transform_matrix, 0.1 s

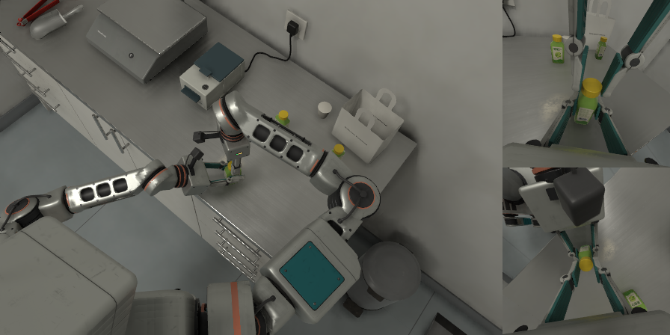R 512 -303 125, 0 0 -100, 97 25 0, 30. L 514 -312 60, 23 -84 -48, -97 -26 0, 30. Camera -13 -268 1175, 44 -7 -90, -9 -100 4
right matrix: -0.246 0.969 -0.003 0.512 0.969 0.246 0.002 -0.303 0.002 -0.003 -1.000 0.125; gripper: 0.030
left matrix: 0.129 -0.965 0.227 0.514 -0.467 -0.262 -0.845 -0.312 0.875 0.003 -0.484 0.060; gripper: 0.030

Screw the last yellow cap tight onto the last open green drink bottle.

right matrix: -0.207 0.978 0.001 0.514 0.978 0.207 0.001 -0.303 0.001 0.001 -1.000 0.125; gripper: 0.019
left matrix: 0.133 -0.962 0.239 0.514 -0.465 -0.274 -0.842 -0.312 0.875 0.001 -0.484 0.060; gripper: 0.017
